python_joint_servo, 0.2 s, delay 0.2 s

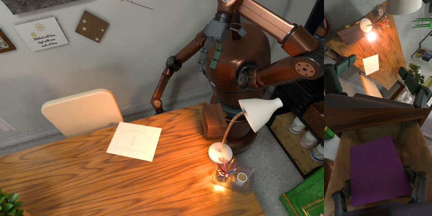R joints 58 26 -71 53 -76 46 -86, 591 46 372, -10 58 -81, 98 18 0, 125. L joints 33 140 43 115 132 -108 1, 419 325 1214, 42 33 -85, 65 55 53, 138. Torso joints 168. Camera 679 897 1754, -6 -63 -78, -97 23 -11
right.servo_j([1.014, 0.461, -1.240, 0.922, -1.324, 0.807, -1.498])
right.gripper.move(0.125)
left.servo_j([0.581, 2.437, 0.757, 2.005, 2.296, -1.885, 0.014])
left.gripper.move(0.138)
torso.move(0.168)

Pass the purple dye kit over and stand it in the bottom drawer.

right.servo_j([0.979, 0.367, -1.218, 0.745, -1.288, 0.798, -1.639])
right.gripper.move(0.120)
left.servo_j([0.581, 2.437, 0.756, 2.006, 2.296, -1.885, 0.014])
